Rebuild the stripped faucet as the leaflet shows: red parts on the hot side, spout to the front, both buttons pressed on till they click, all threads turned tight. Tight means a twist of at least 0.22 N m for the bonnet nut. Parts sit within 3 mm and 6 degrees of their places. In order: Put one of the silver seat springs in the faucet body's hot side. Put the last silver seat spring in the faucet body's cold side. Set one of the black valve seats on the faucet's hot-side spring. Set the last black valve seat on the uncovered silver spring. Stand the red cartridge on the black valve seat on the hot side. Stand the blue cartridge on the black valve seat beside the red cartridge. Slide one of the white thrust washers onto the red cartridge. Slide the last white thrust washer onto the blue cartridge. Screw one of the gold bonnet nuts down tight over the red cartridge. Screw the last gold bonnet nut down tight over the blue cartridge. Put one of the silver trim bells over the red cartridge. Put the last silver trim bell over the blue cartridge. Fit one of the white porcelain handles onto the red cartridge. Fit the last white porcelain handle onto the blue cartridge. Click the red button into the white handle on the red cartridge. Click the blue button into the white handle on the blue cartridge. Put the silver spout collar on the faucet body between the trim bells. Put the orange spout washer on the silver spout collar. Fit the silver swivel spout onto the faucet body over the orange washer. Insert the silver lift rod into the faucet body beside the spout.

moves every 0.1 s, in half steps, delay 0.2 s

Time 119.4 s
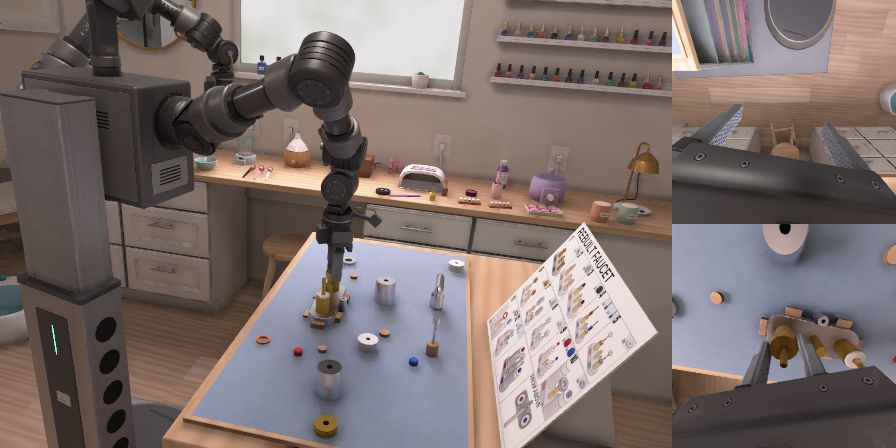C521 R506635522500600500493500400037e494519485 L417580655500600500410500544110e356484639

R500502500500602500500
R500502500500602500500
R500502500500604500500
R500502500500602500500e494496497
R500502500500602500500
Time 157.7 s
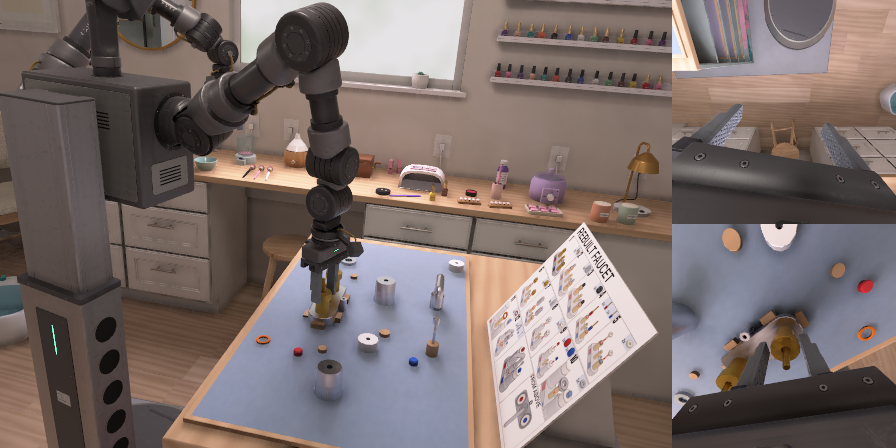C521 R500636497500600500460500409043e489506490 L417580655500600500410500544110e356484639

R500502500503408500500
R500502500503450500500
R500502500500486500500
hold
R500502500500500500484
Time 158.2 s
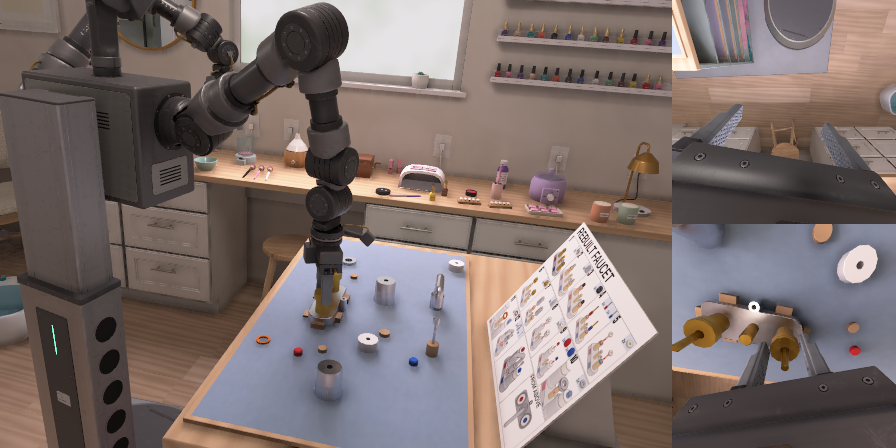C521 R500636497500600500521500402043e489506490 L417580655500600500410500544110e356484639

hold
hold
hold
R499502501500516500500
R499502501500556500500
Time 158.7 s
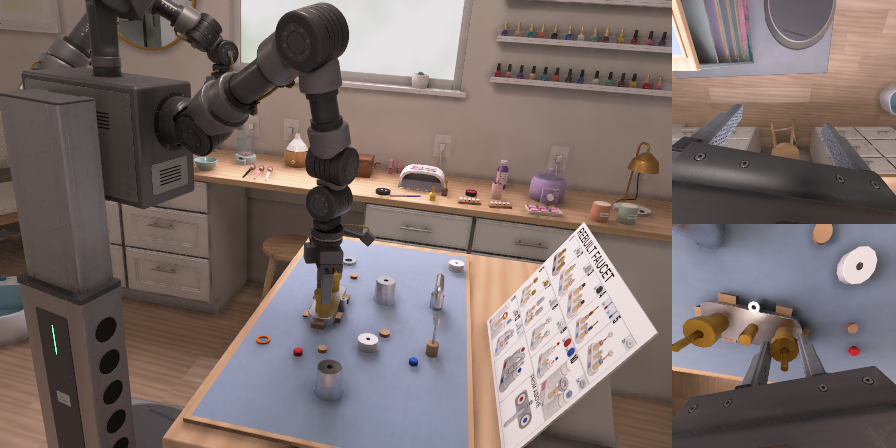C521 R500636497500600500521500402036e489506490 L417580655500600500410500544110e356484639

R499502501500590500500
R499502501500604500500
R499502501500604500500
R499502501500604500500
R500502503500606500500
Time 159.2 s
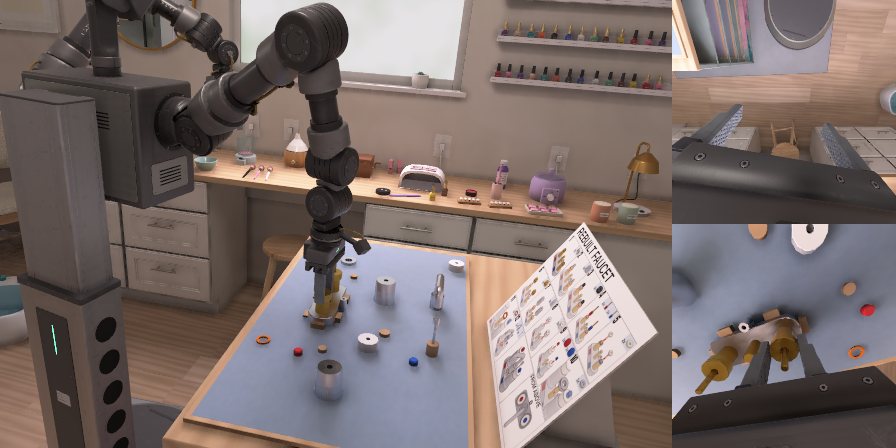C521 R500636497500600500448500415036e488506490 L417580655500600500410500544110e356484639

R500502503499606501500
R500502503499604501500
R500502503500604500500
R502502504500606500500
R502502504500606500500
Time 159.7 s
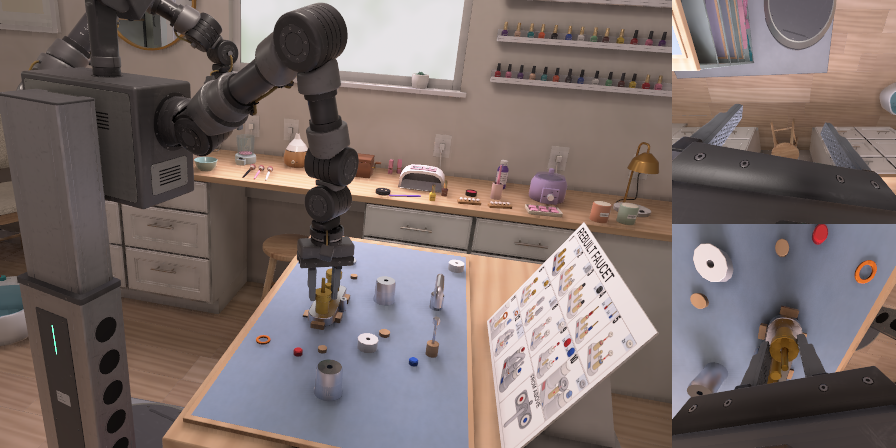C521 R500636497500600500400500495037e488506489 L417580655500600500410500544110e356484639

R502502504500606500500
R502502504500604500500
R503502503500596500500
R504502504500578500500
R504502504501562499500
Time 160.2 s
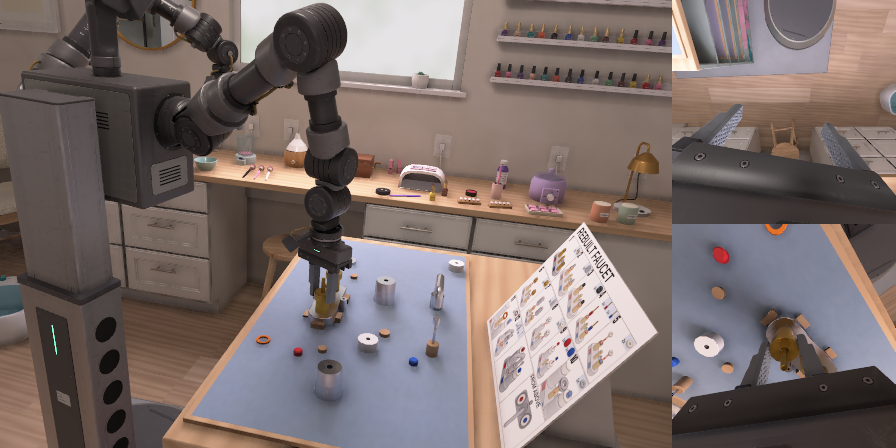C521 R500636497500600499439500579036e488506489 L417580655500600500410500544110e356484639

R504502504501554499500
R504502504501546499500
R504502501501526499500
hold
hold
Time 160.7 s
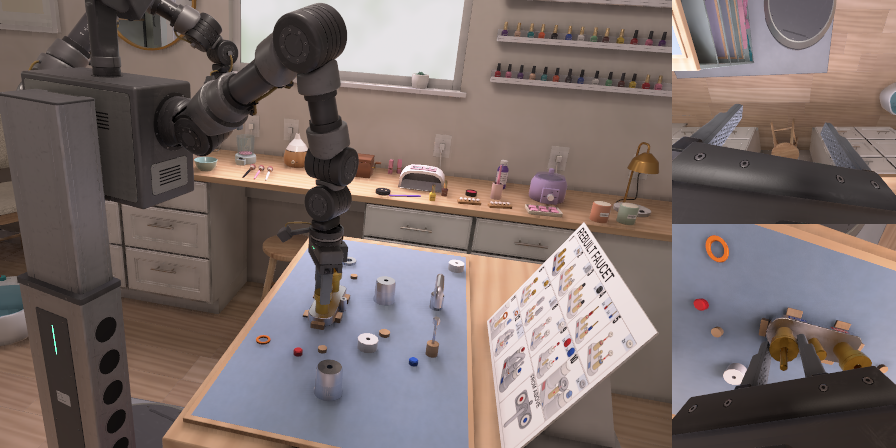C521 R500636497500600500477500597036e488507489 L417580655500600500410500544110e356484639

hold
R503502503500502500510
hold
hold
hold
R500494500
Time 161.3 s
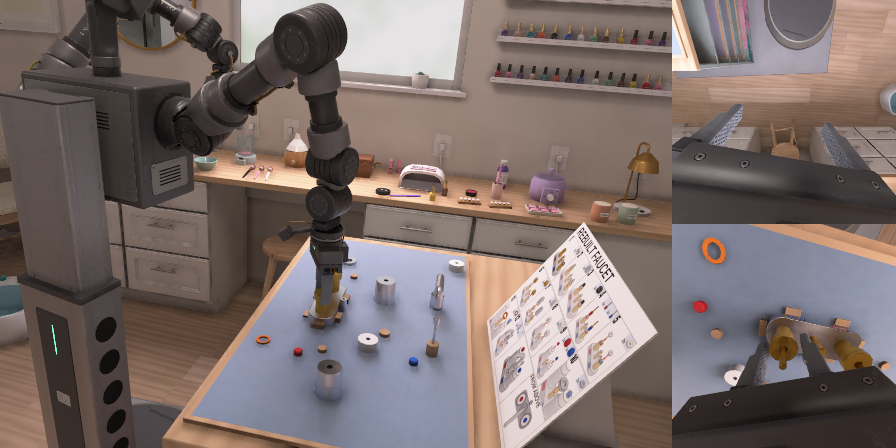C521 R500636497499600500478500598046e488507489 L417580655500600500410500544110e356484639

R500476500
R506464503500494500500
R517466513500476500500
R528478520500456500503
R533488523500442500500
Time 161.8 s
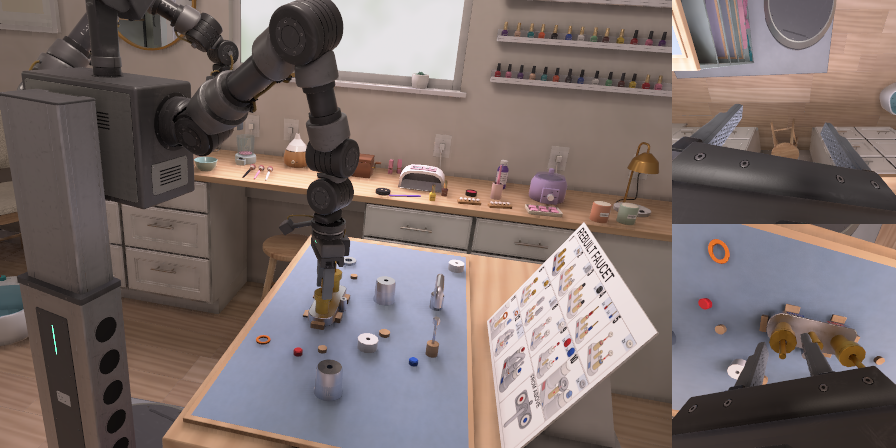C521 R501630498500600500475500597046e485501491 L417580655500600500410500544110e356484639

R536496523500434500506
R536500523500430500500
R533502523500430500503
R532502524501432499500
R535502524501432499503
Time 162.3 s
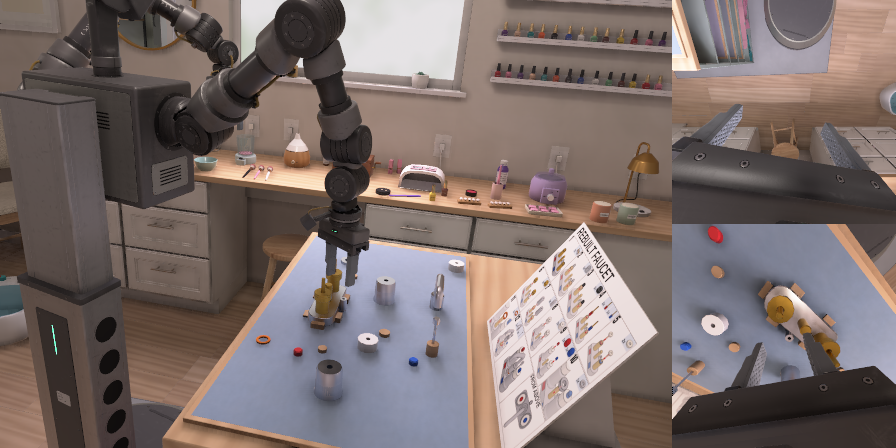C521 R511628504500600500425500567056e489501496 L417580655500600500410500544110e356484639

R535504524500430500500
R535504524500430500500
R535504524500430500500
R533504523500430500500
R533504523500430500500
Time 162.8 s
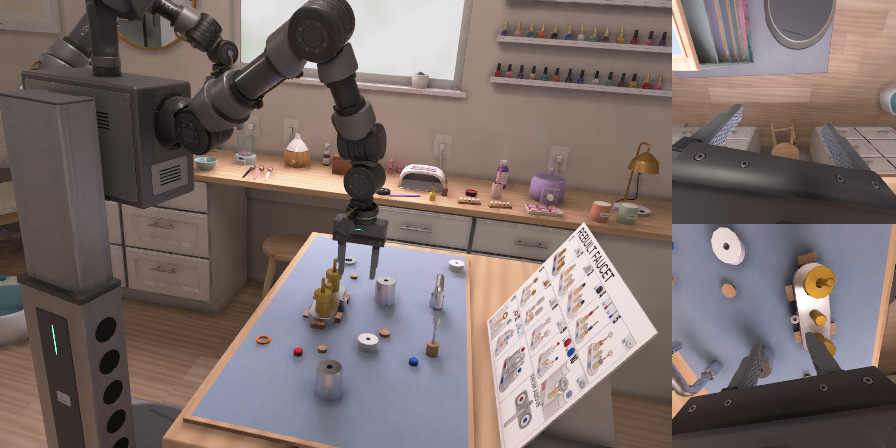C521 R520628511500600500400500507058e494503501 L417580655500600500410500544110e356484639

R535502524501430499500
R535504524501432499500
R536506526500430500500e517500532
R535508524500430500500e517500535
R533510523501440499500
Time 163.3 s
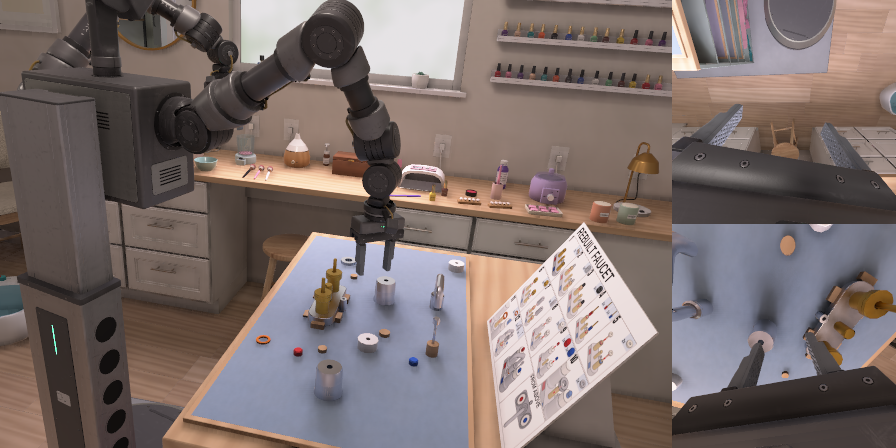C521 R530629518499600500420500440058e500505508 L417580655500600500410500544110e356484639

R525518517501466499500
R517522511500486500500
R507514504
hold
hold
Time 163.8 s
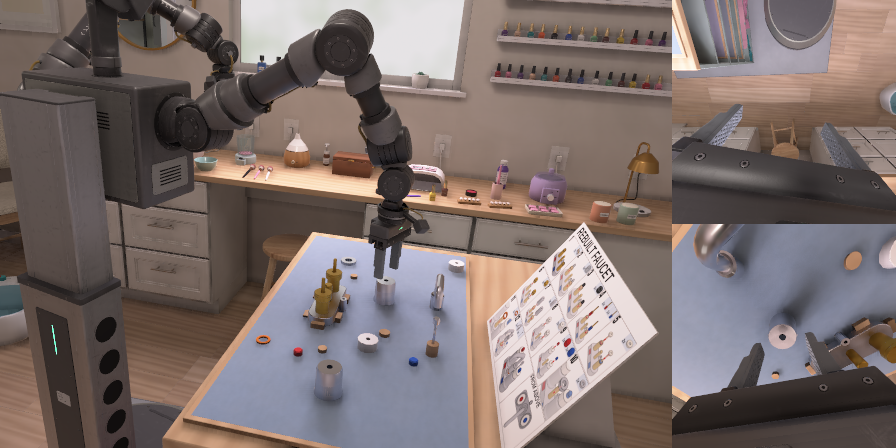C521 R537632522499600500442500419058e504509512 L417580655500600500410500544110e356484639

hold
hold
hold
R497500500
hold
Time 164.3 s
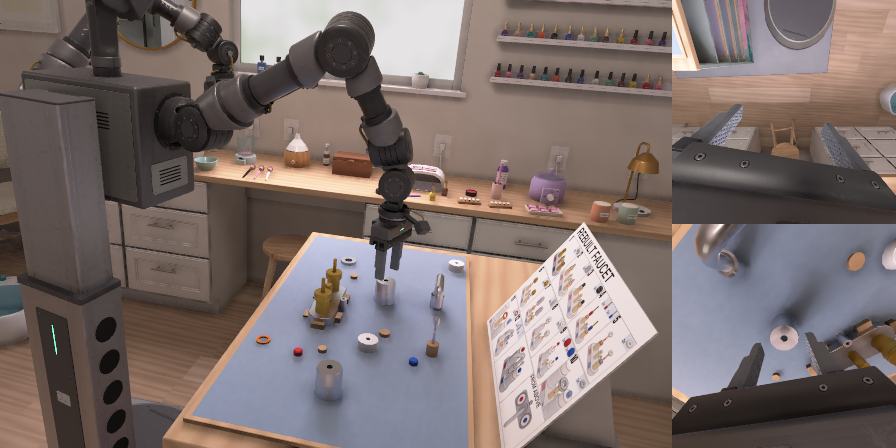C521 R536632522500600500441500419058e504509512 L417580655500600500410500544110e356484639

hold
hold
hold
R500518500
R500534500
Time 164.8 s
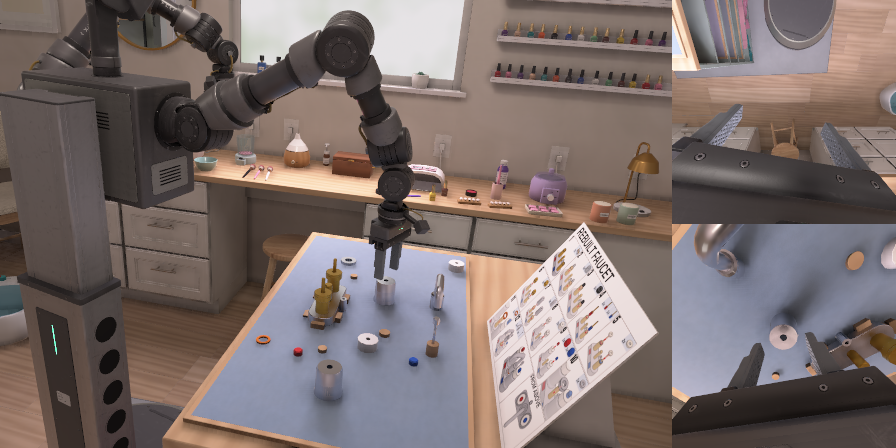C521 R536632522500600500441500419058e504509512 L417580655500600500410500544110e356484639

R500544500
R500546500
R500534500
R500518500
R500510500
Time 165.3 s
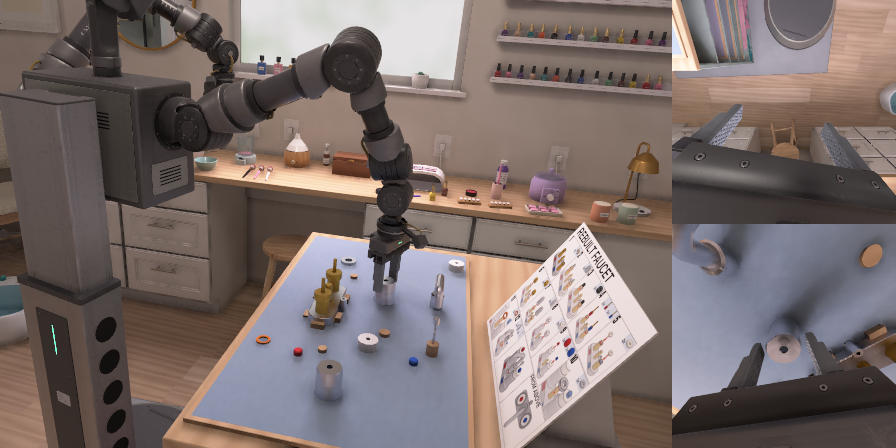C521 R536641522499600500441500419058e508517511 L418580655500600500410500544110e356484639

R497508500
hold
hold
R500502500500500500478
hold
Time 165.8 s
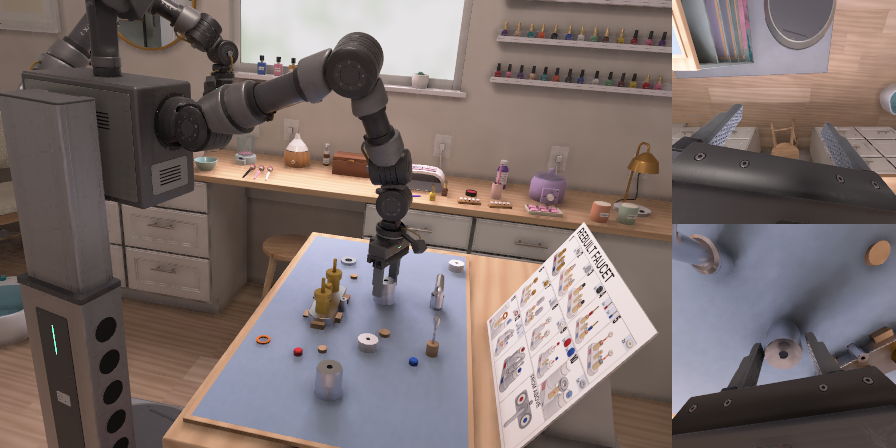C521 R536643522500600500441500419058e509518510 L417580655500600500410500544110e356484639

hold
hold
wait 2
R500480500
R499456499500498500500
R493440499500484500500
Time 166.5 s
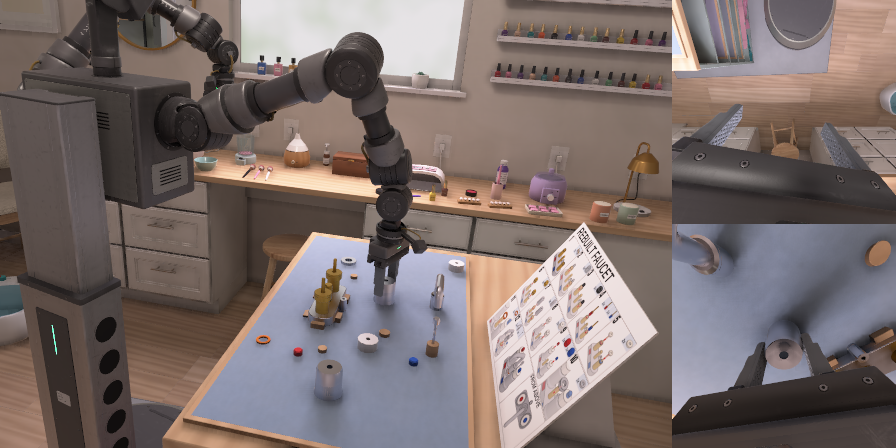C521 R536643522499600500441500419047e508517511 L417580655500600500410500544110e356484639

R486434501500468500500
R477438501500450500500
R470446500500436500500e461436521
R462452497500430500500e458438521
R455460496500430500500e455444516
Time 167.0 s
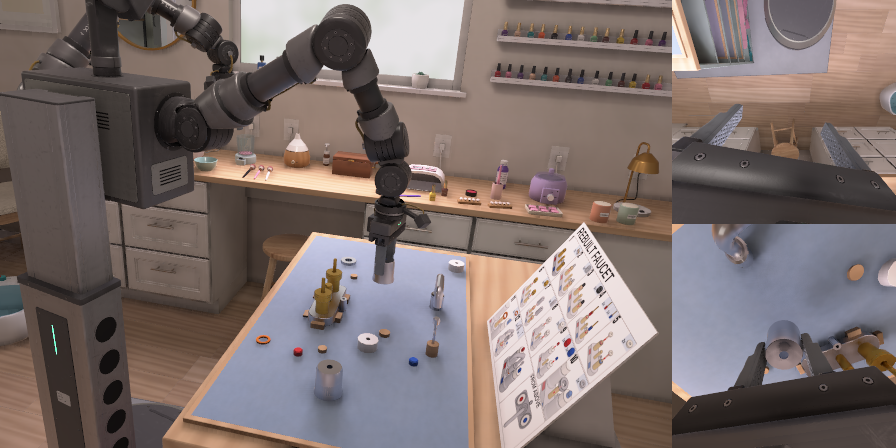C521 R533626522500600500467500405047e500501514 L417580655500600500410500544110e356484639

R449466496501428501500e457450512
R443472496501428501500
R442478495500430500500
R439482495500428500500
R439484495501428501500
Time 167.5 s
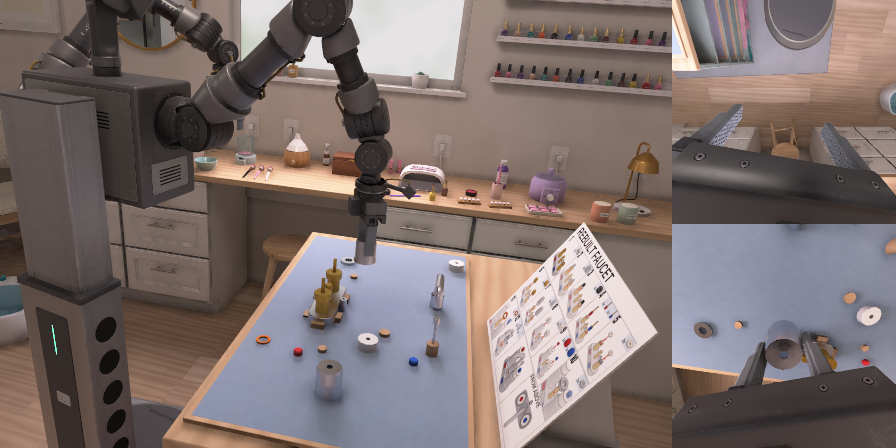C521 R518616520500600500539500408047e490490516 L417580655500600500410500544110e356484639

R442488495500432500500
R452500496500452500500
R465512497499476501500
R482512499499490501500e496496504
Re493494507
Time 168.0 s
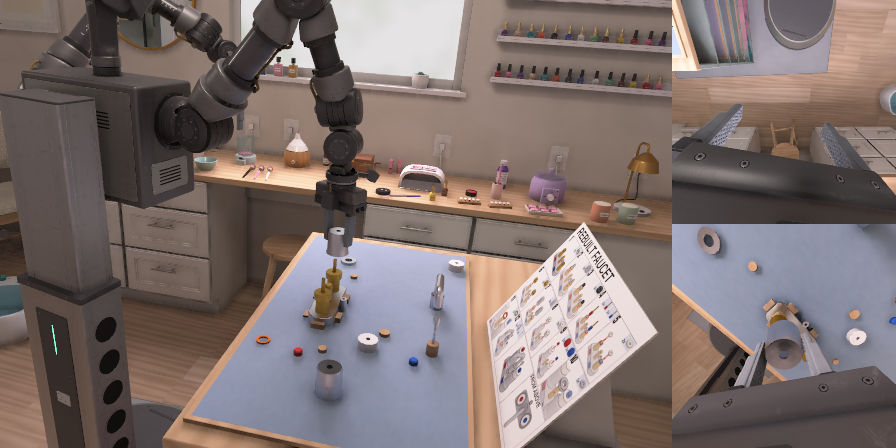C521 R505613519501600500577500437047e483486514 L417580655500600500410500544110e356484639

hold
hold
R504512504
R507526510
R510536512
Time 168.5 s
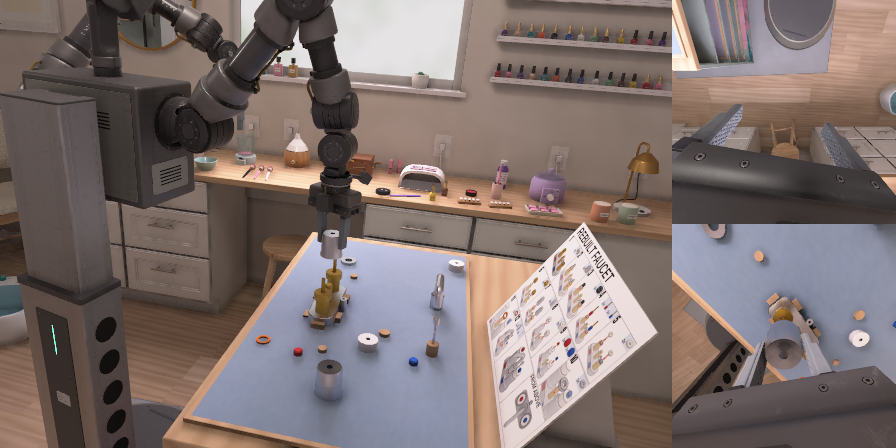C521 R504615520500600499579500439047e485487515 L417580655500600500410500544110e356484639

R512538511
R507534507
R502528504501500499500
R499520501
R500514500
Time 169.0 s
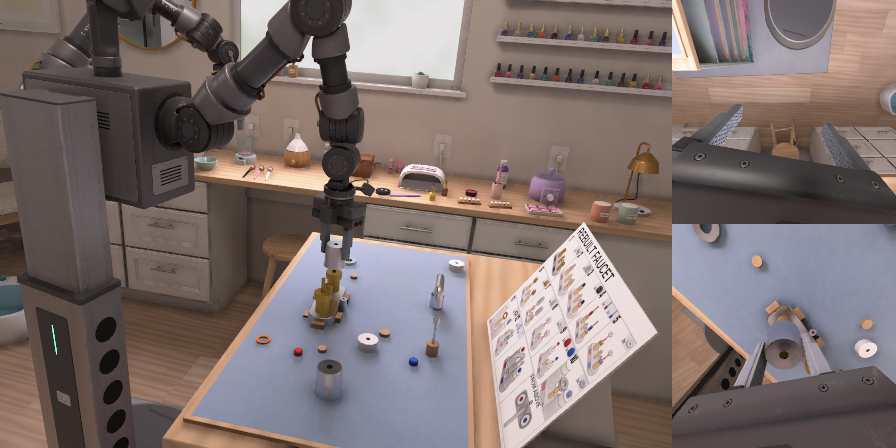C521 R506623522500600500579500439047e493494514 L418580655500600500410500544110e356484639

R500514500
R500518500
R500528500e514512505
R499538501
R499542501
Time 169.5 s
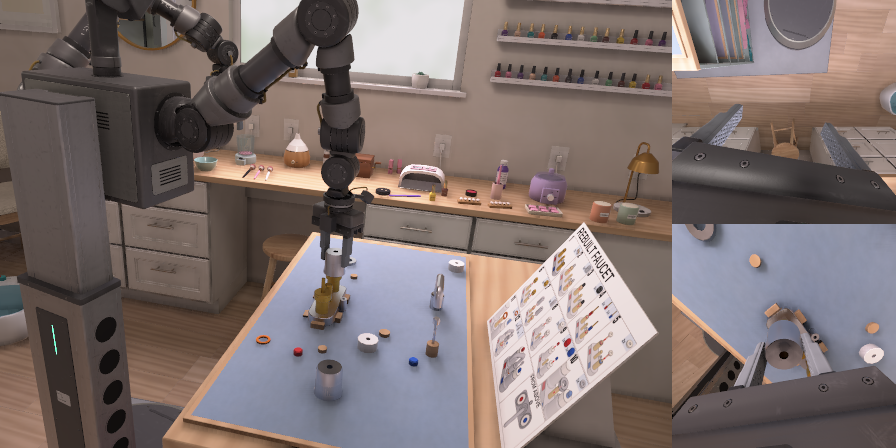C521 R506628522500600500579500439047e497499513 L417580655500600500410500544110e356484639

R499542499
R500532500
R500520500
R499510501
hold
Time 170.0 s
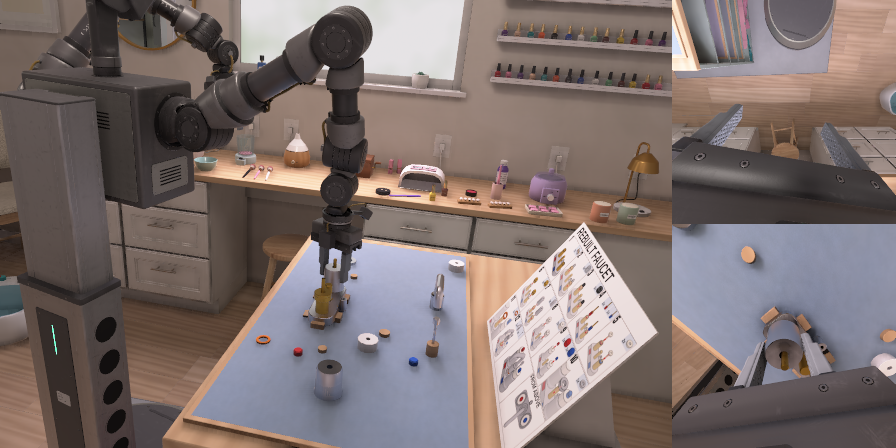C521 R506637522500600500579500439047e503507512 L417580655500600500410500544110e356484639

R497502500
hold
R500502500500500500511
hold
hold
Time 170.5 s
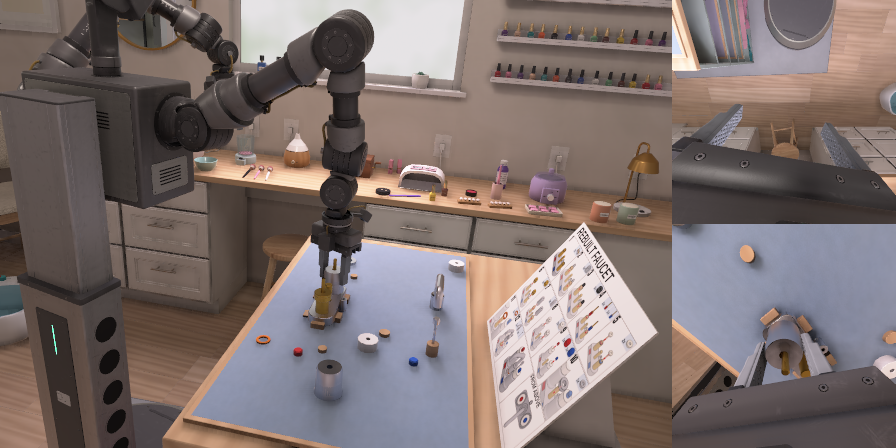C521 R506638522500600500579500439047e503508512 L417580655500600500410500544110e356484639

hold
R499498499
R499480499
R499458499
R500436492
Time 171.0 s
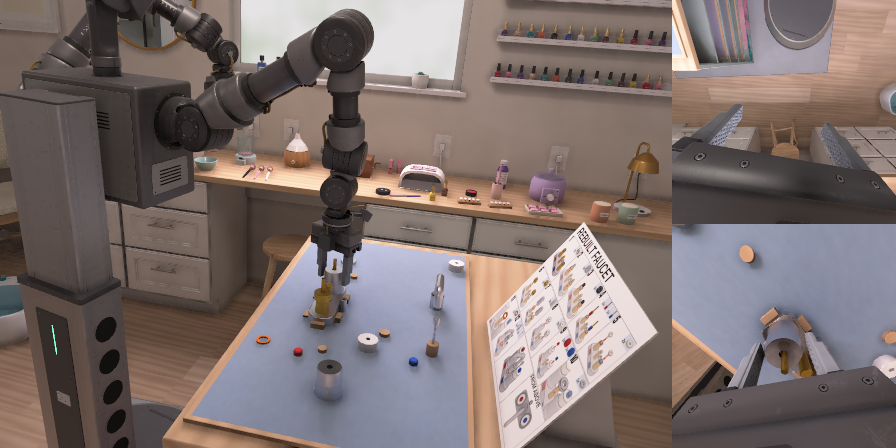C521 R506636522500600500579500439058e502506512 L418580655500600500410500544110e356484639

R498422476
R497430448
R497454418
R499484398e455482461
R500508394e474502457
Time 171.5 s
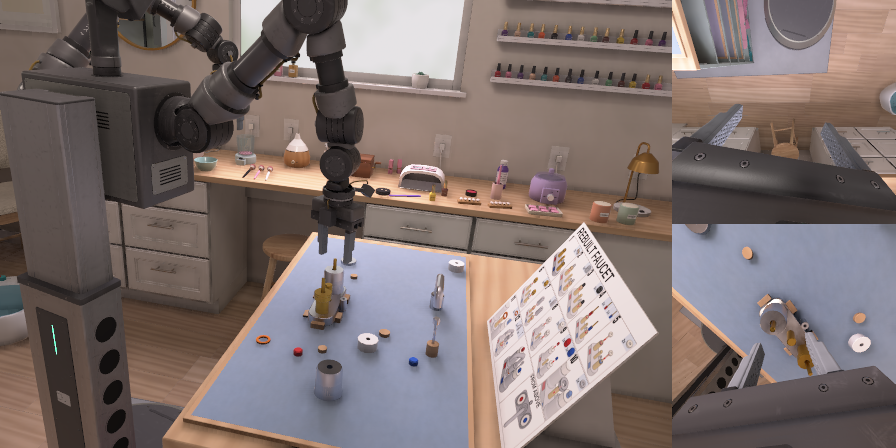C521 R505619511501600500579499439058e486490509 L417580655500600500410500544110e356484639

R499518392
R497518394
R496518393
R496516393
R497518394
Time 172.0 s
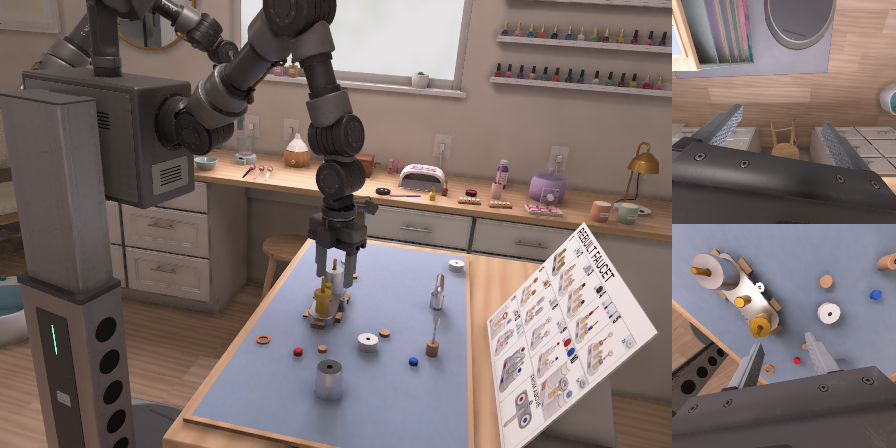C521 R505622482500600500579500439058e482495495 L417580655500600500410500544110e356484639

R499518392
R499518395
R497518394
R498520397
R498522405
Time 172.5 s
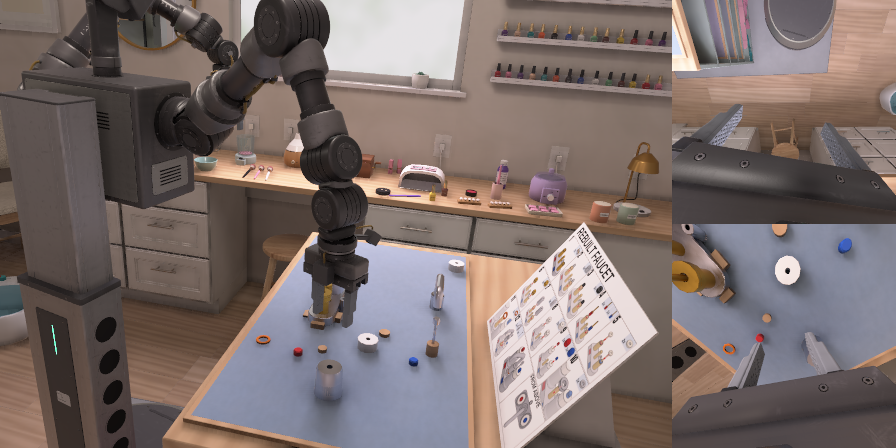C521 R505626454500600500579500439058e480505483 L417580655500600500410500544110e356484639

R497526432
R499528460
R499518483
hold
hold
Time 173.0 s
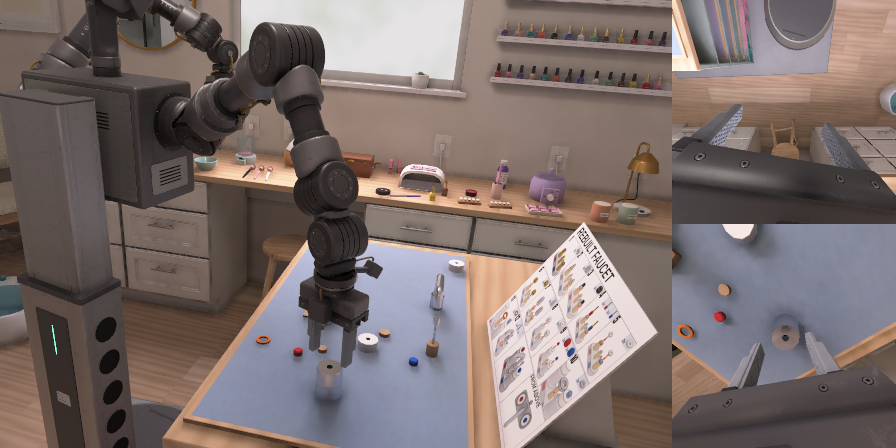C521 R504632438500600500579500439058e479514475 L417580655500600500410500544110e356484639

hold
R500518500
R500536500
R500546500
R500544500
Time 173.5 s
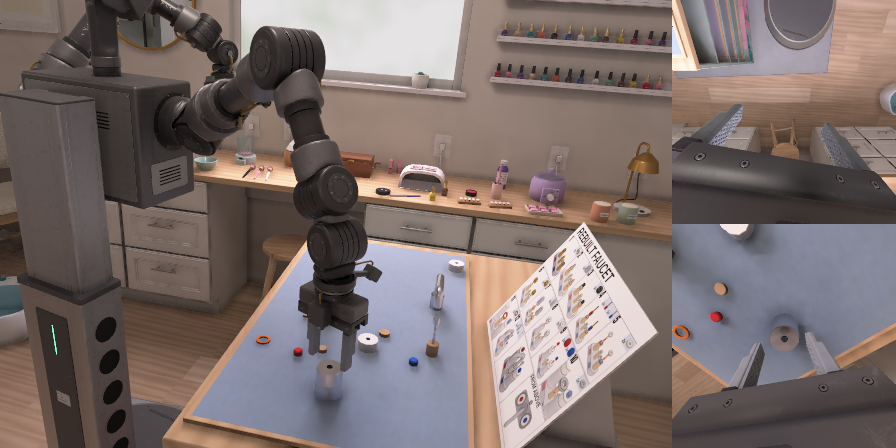C521 R504636438500600500579500439058e480517474 L417580655500600500410500544110e356484639

R499532501
R497518500
R500510500
R500508500
hold
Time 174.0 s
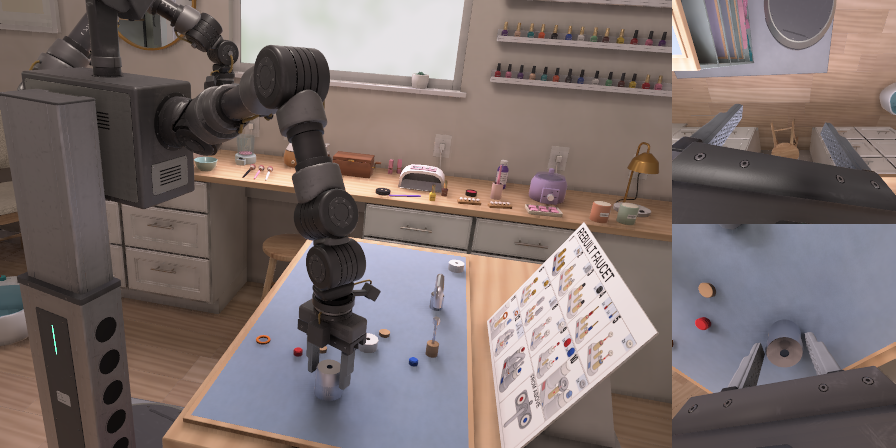C521 R504642438500600500579500439058e482522472 L417580655500600500410500544110e356484639

hold
R499502499500500500478
hold
hold
hold
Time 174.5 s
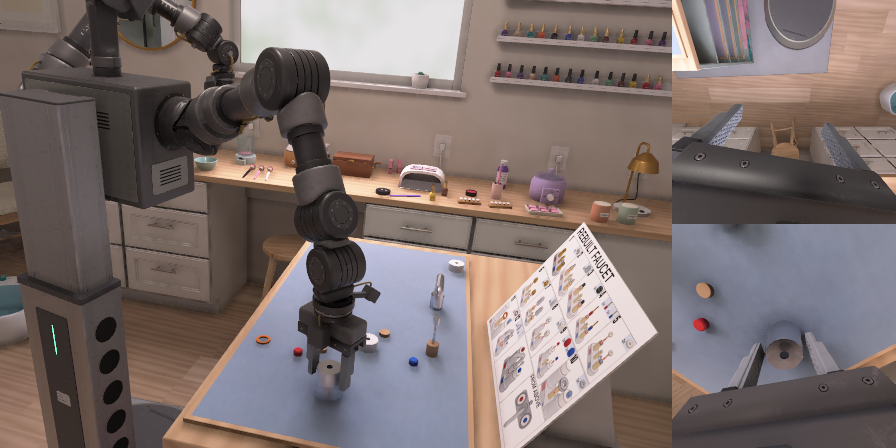C521 R504643438500600500579500439050e482523472 L417580655500600500410500544110e356484639

hold
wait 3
R499482510
R497462521
R493450548
R490446575
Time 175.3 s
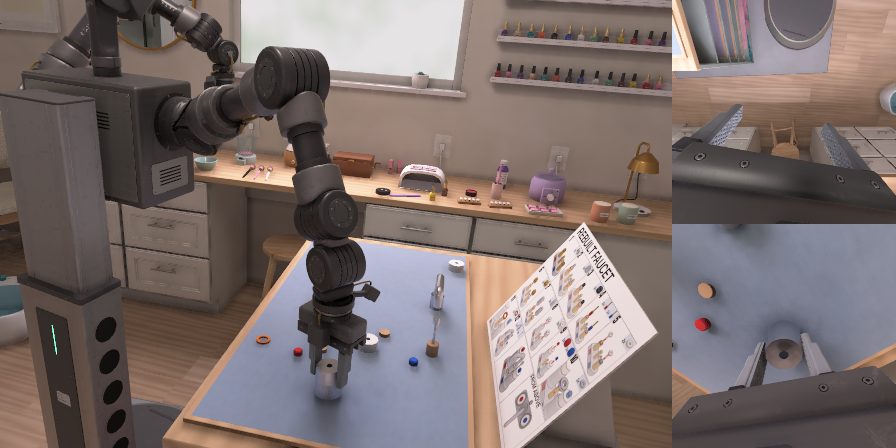C521 R504640439500600500579500439047e481518474 L418580655500600500410500544110e356484639

R489450591
R490454597
R490456599
R490456599
R488458598e478438553
